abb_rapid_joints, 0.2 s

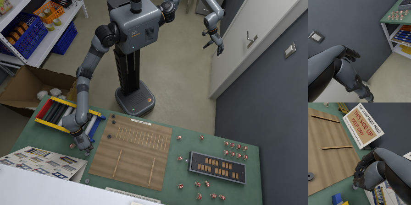R joints -4 42 26 90 47 -68 -10, 469 -623 142, 0 2 -100, 98 -20 0, 19, tips 17 28 123, 25 63 125, 6 64 124, -14 43 57. L joints 89 138 -97 128 -101 51 -139, 398 440 326, 0 0 -100, -90 -43 0, 96, tips 17 13 122, 29 -106 123, 6 -107 125, -18 -107 121. Torso joints 799. Base. Camera 797 -477 1178, -30 32 -90, 58 81 9
T_ROB_R: MoveAbsJ [-3.9,41.8,26.3,90.2,47.0,-67.6,-9.7], vmax, fine, tool0;
T_ROB_R: g_MoveTo 18.8;
T_ROB_R: Set_thumb [16.7,28.5,123.5];
T_ROB_R: Set_index [25.0,63.3,124.9];
T_ROB_R: Set_middle [5.6,64.3,124.4];
T_ROB_R: Set_ring [-13.6,43.1,56.8];
T_ROB_L: MoveAbsJ [89.1,138.0,-97.4,128.2,-101.0,50.7,-139.0], vmax, fine, tool0;
T_ROB_L: g_MoveTo 96.0;
T_ROB_L: Set_thumb [16.9,12.7,122.0];
T_ROB_L: Set_index [29.1,-106.0,123.5];
T_ROB_L: Set_middle [5.6,-106.9,124.6];
T_ROB_L: Set_ring [-18.0,-107.0,121.0];
Set_torso [799.0];
Set_base [0.0,0.0,0.0];

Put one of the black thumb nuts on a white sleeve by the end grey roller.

T_ROB_R: MoveAbsJ [-3.3,41.9,25.8,89.7,46.7,-67.6,-9.5], vmax, fine, tool0;
T_ROB_R: g_MoveTo 4.0;
T_ROB_R: Set_thumb [17.5,35.6,121.7];
T_ROB_R: Set_index [25.0,58.5,123.7];
T_ROB_R: Set_middle [5.6,60.5,122.8];
T_ROB_R: Set_ring [-13.5,43.1,56.7];
T_ROB_L: MoveAbsJ [89.1,137.4,-97.5,127.8,-101.1,50.7,-138.8], vmax, fine, tool0;
Set_base [-29.4,0.7,-2.9];
